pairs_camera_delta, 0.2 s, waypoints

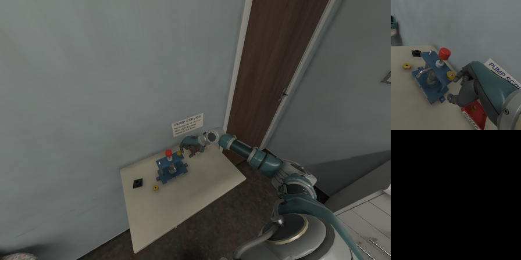R -54 129 732, -27 76 59, -85 -48 23, 23, tips 15 16 124, 17 65 124, 7 44 74, -10 40 66, -21 39 60. Base. Camera 1620, 0 -76 -65

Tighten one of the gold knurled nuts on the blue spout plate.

position x=-18 y=+1 z=+2 rotation rx=-1.1 ry=-2.3 rz=-6.6 grip=+15 thumb thumb_x=+0 thumb_y=+1 thumb_z=+0 index index_x=-1 index_y=+31 index_z=+1 middle middle_x=+0 middle_y=+0 middle_z=+0 ring ring_x=+0 ring_y=+0 ring_z=+0 little little_x=+0 little_y=+0 little_z=+0 | base forward=+0 left=-1 turn_left=+0.1
